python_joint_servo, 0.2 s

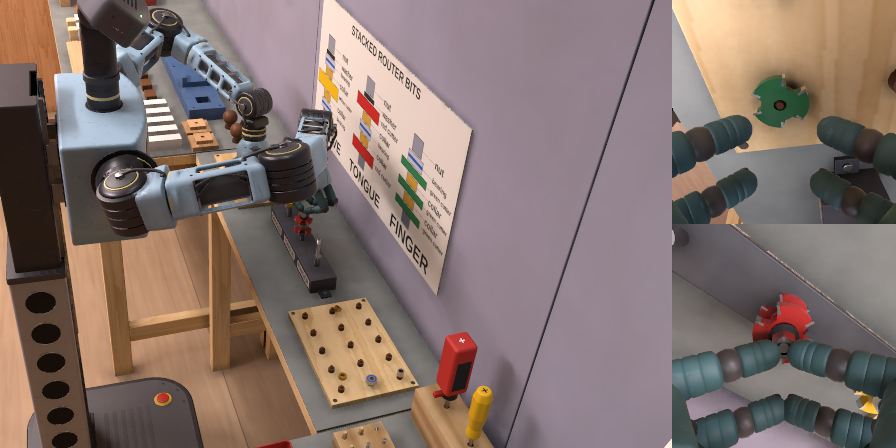R joints 105 16 -107 87 105 -78 -60, 474 -15 103, 0 0 -100, -62 78 0, 3, tips 19 -10 109, 19 10 109, -19 6 107, -19 -6 107. L joints 109 61 -123 120 -83 64 46, 400 206 37, -2 -17 -99, 99 -13 0, 33, tips 19 25 109, 19 -25 110, -19 -24 109, -19 24 109. Torso joints 652. Base. Camera 6 -1347 1044, 31 76 -57, 94 -32 9
right.servo_j([1.826, 0.271, -1.867, 1.524, 1.830, -1.361, -1.051])
right.gripper.move(0.003)
right.move_thumb(0.019, -0.010, 0.109)
right.move_index(0.019, 0.010, 0.109)
right.move_middle(-0.019, 0.006, 0.107)
right.move_ring(-0.019, -0.006, 0.107)
left.servo_j([1.897, 1.072, -2.151, 2.095, -1.454, 1.117, 0.800])
left.gripper.move(0.033)
left.move_thumb(0.019, 0.025, 0.109)
left.move_index(0.019, -0.025, 0.110)
left.move_middle(-0.019, -0.024, 0.109)
left.move_ring(-0.019, 0.024, 0.109)
torso.move(0.652)
base.move(0.000, 0.000, 0.000)

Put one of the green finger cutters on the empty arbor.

right.servo_j([1.863, 0.286, -1.919, 1.532, 1.868, -1.328, -0.479])
right.gripper.move(0.000)
right.move_thumb(0.019, -0.003, 0.105)
right.move_index(0.019, 0.001, 0.103)
right.move_middle(-0.019, 0.001, 0.104)
right.move_ring(-0.019, -0.001, 0.104)
left.servo_j([1.896, 1.072, -2.151, 2.095, -1.456, 1.115, 0.800])
left.gripper.move(0.034)
left.move_index(0.019, -0.025, 0.109)
